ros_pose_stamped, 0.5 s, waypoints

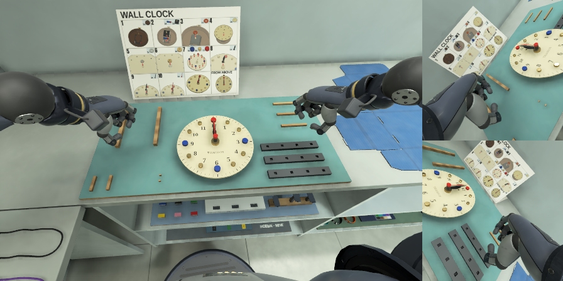R 423 -303 139, 0 0 -100, 93 36 0, 14, tips 17 27 106, 17 67 108, 7 43 74, -10 41 66, -22 39 60. L 456 167 139, 0 0 -100, -87 48 0, 13, tips 17 -27 106, 18 -67 108, 6 -44 74, -10 -40 66, -21 -39 60. Camera 123 -10 519, 59 -8 -80, -13 -99 0
right_pose: {position: {x: 0.4234, y: -0.3030, z: 0.1394}, orientation: {x: 0.565, y: 0.825, z: 0.002, w: 0.000}}
right_gripper: {position: 0.0135}
right_thumb: {thumb_x: 0.0172, thumb_y: 0.0265, thumb_z: 0.1058}
right_index: {index_x: 0.0172, index_y: 0.0670, index_z: 0.1075}
right_middle: {middle_x: 0.0067, middle_y: 0.0431, middle_z: 0.0741}
right_ring: {ring_x: -0.0099, ring_y: 0.0406, ring_z: 0.0658}
right_little: {little_x: -0.0216, little_y: 0.0391, little_z: 0.0595}
left_pose: {position: {x: 0.4556, y: 0.1665, z: 0.1388}, orientation: {x: -0.508, y: 0.862, z: -0.001, w: 0.000}}
left_gripper: {position: 0.0133}
left_thumb: {thumb_x: 0.0173, thumb_y: -0.0269, thumb_z: 0.1063}
left_index: {index_x: 0.0176, index_y: -0.0668, index_z: 0.1080}
left_middle: {middle_x: 0.0062, middle_y: -0.0437, middle_z: 0.0738}
left_ring: {ring_x: -0.0096, ring_y: -0.0401, ring_z: 0.0658}
left_little: {little_x: -0.0213, little_y: -0.0394, little_z: 0.0597}

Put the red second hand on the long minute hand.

finished: true
